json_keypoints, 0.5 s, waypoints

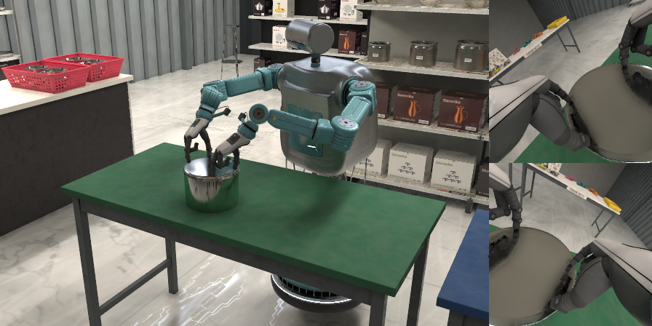R 656 -20 150, 0 23 -97, 100 0 0, 49, tips 15 3 124, 15 90 125, 6 44 74. L 656 135 150, 0 -23 -97, -100 0 0, 49, tips 14 -3 124, 15 -91 125, 6 -44 74. Base. Camera 1615 1460 803, -58 -73 -36, -78 62 -1
{"right": {"points": [656.4, -47.5, 266.5, 621.8, -19.7, 149.9, 690.5, -19.7, 149.7], "thumb": [14.9, 3.3, 124.1], "index": [15.2, 90.5, 125.2], "middle": [6.3, 43.5, 73.8]}, "left": {"points": [656.9, 162.2, 266.7, 621.9, 135.2, 149.9, 691.0, 134.9, 149.7], "thumb": [13.5, -3.0, 123.8], "index": [14.9, -90.5, 125.0], "middle": [6.3, -43.7, 74.1]}, "base": [0.0, 0.0, 0.000]}

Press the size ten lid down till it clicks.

{"right": {"points": [656.9, -59.5, 288.1, 622.4, -33.2, 171.0, 691.3, -33.0, 171.1], "thumb": [15.4, 3.0, 124.4], "index": [15.3, 90.5, 125.2], "middle": [6.3, 43.5, 73.9]}, "left": {"points": [657.2, 176.5, 287.1, 622.7, 149.6, 170.1, 692.0, 149.6, 170.2], "thumb": [16.6, -4.1, 124.9], "index": [15.1, -90.9, 125.1], "middle": [6.3, -43.7, 74.2]}, "base": [-0.1, 0.6, 0.001]}
